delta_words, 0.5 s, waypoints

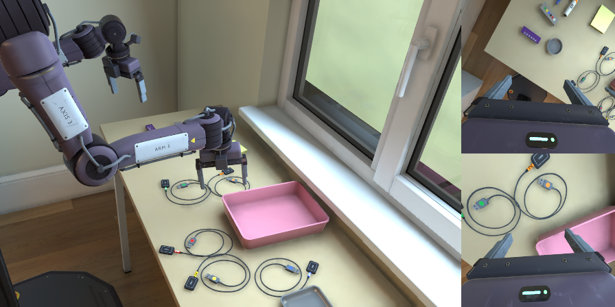R 32 748 952, 15 99 2, 99 -15 8, 110. L -277 608 1194, 14 99 7, 84 -8 -54, 110. Base. Camera 822, 4 56 83, 100 -7 0

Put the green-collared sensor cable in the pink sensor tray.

R left 39 up 8 away 46 tipnear 2 ccw 16 tipleft 8 L right 0 B500500500
